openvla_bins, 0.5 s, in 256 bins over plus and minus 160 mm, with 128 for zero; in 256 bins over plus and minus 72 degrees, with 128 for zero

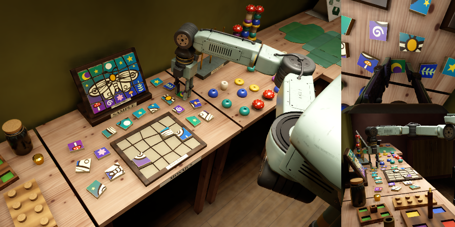R 46 -84 1119, -3 72 69, -80 -43 42, 34. Base. Camera 1418, 3 -73 -69

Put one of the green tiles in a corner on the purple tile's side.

128 123 123 128 128 128 59 128 128 128
